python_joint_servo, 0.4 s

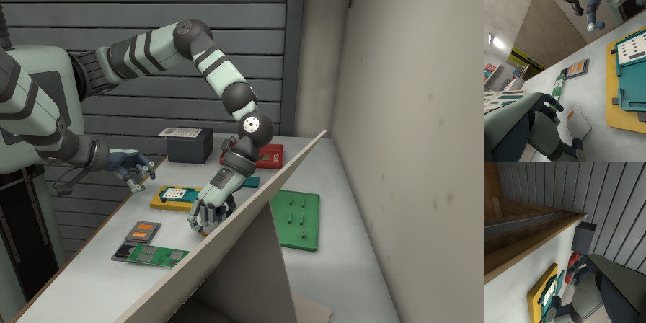R joints 120 5 49 141 1 53 -116, 334 85 43, 74 21 -64, -28 96 -1, 28, tips 13 11 90, 13 67 92, 5 37 62, -8 34 55. L joints 112 14 40 74 9 -55 -111, 519 44 16, 1 -1 -100, 39 92 0, 35, tips 13 -7 93, 13 -72 94, 5 -37 62, -8 -34 56. Torso joints 670. Base. Camera 773 -390 376, -37 83 -41, 91 41 1
right.servo_j([2.088, 0.092, 0.862, 2.458, 0.016, 0.932, -2.029])
right.gripper.move(0.028)
right.move_thumb(0.013, 0.011, 0.090)
right.move_index(0.013, 0.067, 0.092)
right.move_middle(0.005, 0.037, 0.062)
right.move_ring(-0.008, 0.034, 0.055)
left.servo_j([1.957, 0.240, 0.695, 1.294, 0.163, -0.955, -1.943])
left.gripper.move(0.035)
left.move_thumb(0.013, -0.007, 0.093)
left.move_index(0.013, -0.072, 0.094)
left.move_middle(0.005, -0.037, 0.062)
left.move_ring(-0.008, -0.034, 0.056)
torso.move(0.670)
base.move(0.000, 0.000, 0.000)

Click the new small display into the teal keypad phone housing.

right.move_index(0.013, 0.068, 0.092)
right.move_middle(0.005, 0.036, 0.062)
left.servo_j([2.024, 0.379, 0.796, 1.506, 0.264, -0.660, -1.692])
left.gripper.move(0.029)
left.move_thumb(0.013, -0.010, 0.092)
left.move_index(0.013, -0.069, 0.093)
